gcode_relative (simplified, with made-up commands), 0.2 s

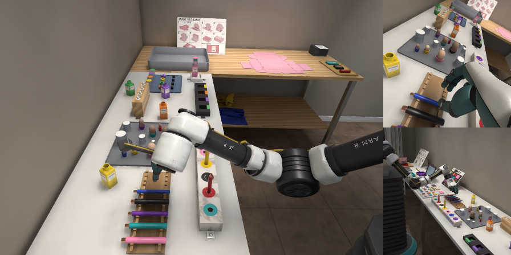R 561 -378 116, 24 -7 -97, -6 -100 6, 22, tips 15 28 124, 23 66 125, 6 65 125, -10 40 66, -22 39 59. Base. Camera 479 109 620, -3 -82 -57, -100 1 3

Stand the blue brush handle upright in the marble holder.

G91 G1 X13.7 Y-2.3 Z-15.6 A2.0 B7.0 C1.3 S22.7
